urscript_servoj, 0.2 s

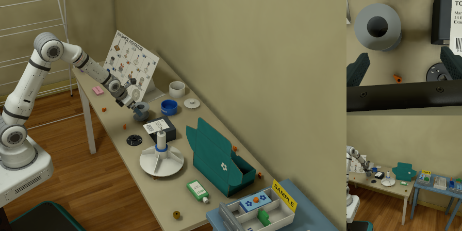R joints 11 30 113 -2 7 2, 647 -112 131, 49 -10 -87, -19 -98 0, 108. Torso joints 417. Base. Camera -398 -1410 1409, 56 54 -62, 70 -71 1
servoj([0.1870, 0.5196, 1.9698, -0.0337, 0.1286, 0.0350])
rq_move(4)
set_torso([0.417])
set_base([0.000, 0.000, 0.0000])

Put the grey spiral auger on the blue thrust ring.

servoj([0.1287, 0.5394, 1.9386, -0.0226, 0.1722, 0.0266])
